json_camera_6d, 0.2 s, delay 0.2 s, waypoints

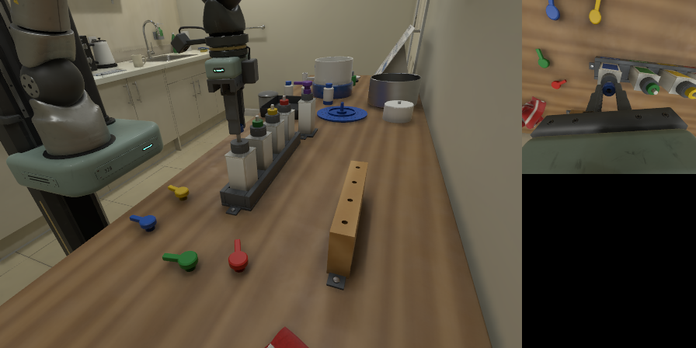R -45 -93 511, 7 87 49, 21 -49 84, 22. Base. Camera 330, -7 -87 -49
{"arm": {"position": [-0.045, -0.093, 0.511], "rotation": [-0.976, -0.044, 0.212, 0.206, -0.494, 0.845], "gripper": 0.022}, "base": [0.000, 0.000, 0.000]}

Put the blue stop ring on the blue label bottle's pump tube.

{"arm": {"position": [-0.044, -0.081, 0.518], "rotation": [-0.976, -0.041, 0.216, 0.207, -0.498, 0.842], "gripper": 0.020}, "base": [0.000, 0.000, 0.000]}
